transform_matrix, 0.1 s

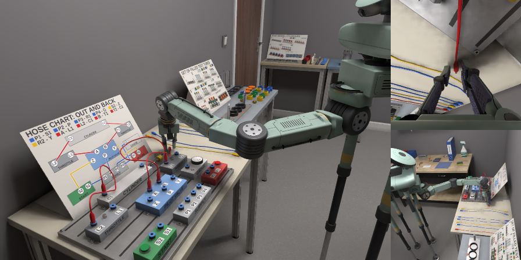R 861 -208 31, 5 -36 -93, 99 14 0, 24. Base. Camera 743 890 579, 0 -92 -40, -100 1 -3
matrix: -0.131 0.990 0.048 0.861 0.924 0.140 -0.356 -0.208 -0.359 -0.002 -0.933 0.031; gripper: 0.024
base: 0.000 0.000 0.000

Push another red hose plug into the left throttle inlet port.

matrix: -0.130 0.990 0.049 0.861 0.924 0.139 -0.357 -0.208 -0.360 -0.001 -0.933 0.024
